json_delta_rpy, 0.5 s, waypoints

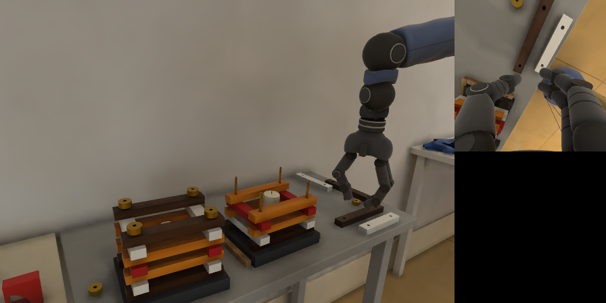R 500 -423 97, 1 1 -100, -100 -8 -1, 32, tips 0 -28 176, 15 27 178, -15 27 178. Base. Camera 261 379 456, 63 -72 -31, -75 -66 2

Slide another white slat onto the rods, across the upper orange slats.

{"arm": {"position": {"x": -48.4, "y": -65.1, "z": -54.2}, "rotation": {"roll": -0.4, "pitch": 0.0, "yaw": -20.9}, "grip": 0.22, "thumb": {"thumb_x": 0.0, "thumb_y": -0.3, "thumb_z": 0.1}, "index": {"index_x": 0.0, "index_y": 0.3, "index_z": 0.1}, "middle": {"middle_x": 0.0, "middle_y": 0.3, "middle_z": 0.1}}}
